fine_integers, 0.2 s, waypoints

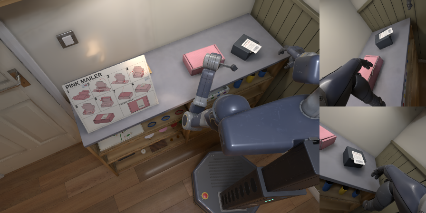R 515 -236 977, 27 3 -96, 96 12 27, 72, tips 15 3 124, 24 91 126, 6 91 125, -10 40 67, -22 39 60. L 486 148 977, 6 -3 -100, -91 40 -7, 96, tips 15 12 123, 23 -106 124, 6 -106 125, -10 -40 66, -22 -39 60. Base. Camera -254 442 1961, 47 1 -88, -5 -100 -4
51525,-23601,97693,19510,22046,2931,7240,1479,321,12410,2396,9068,12564,603,9056,12535,-966,4008,6663,-2154,3895,5999,48590,14832,97668,-16967,25955,-906,9600,1516,1222,12289,2334,-10593,12386,620,-10623,12537,-997,-3981,6566,-2159,-3911,5994,0,0,0

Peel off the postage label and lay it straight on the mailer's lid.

52830,-23077,98768,17902,22386,4333,4881,1482,1675,12412,2396,7927,12564,603,7802,12537,-969,4008,6669,-2138,3897,6009,48646,14823,97682,-16992,25984,-942,9600,1527,1259,12247,2339,-10598,12383,624,-10603,12540,-1001,-3980,6568,-2141,-3914,6003,-4,11,-3
